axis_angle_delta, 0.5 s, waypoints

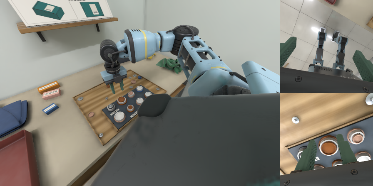R 475 -332 82, 0 1 -100, -42 -91 -1, 39. L 345 122 320, 0 0 -100, 0 -100 0, 110. Base. Head -60 45. Camera 179 -70 435, 36 -61 -71, -86 -51 0

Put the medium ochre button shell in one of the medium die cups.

right position: 13.5 -4.9 -1.6; rotation: -0.47 -0.85 0.24 0.4
left position: 0.0 0.0 0.0
base: 0.0 0.0 0.0
head: 0.0 -0.1
